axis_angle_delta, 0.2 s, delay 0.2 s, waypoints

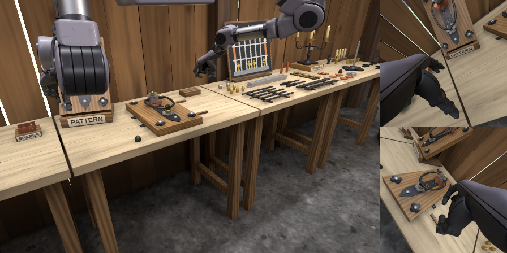R 230 -299 1032, 0 0 -100, 90 43 0, 14, tips 16 26 108, 23 66 110, 5 43 74, -11 40 66, -27 38 59. L 245 300 1033, 0 0 -100, -99 -10 0, 96, tips 15 12 123, 26 -106 124, 5 -106 125, -11 -40 66, -27 -38 59. Base. Camera -697 343 1323, 78 -46 -43, -52 -85 -3

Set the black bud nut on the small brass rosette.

right position: 0.1 -0.1 0.0; gripper: 1.5; thumb: 0.0 0.0 0.0; index: 0.0 0.0 0.0; middle: 0.0 0.0 0.0; ring: 0.0 0.0 0.0; little: 0.0 0.0 -0.1
left position: 0.0 -0.1 0.0; rotation: -0.97 -0.15 0.21 0.6; gripper: 9.6; thumb: 0.0 -0.1 0.1; index: 0.0 0.0 0.0; middle: 0.0 0.0 0.0; ring: 0.0 0.0 0.0; little: 0.0 -0.1 -0.1
base: -1.2 -10.9 0.1
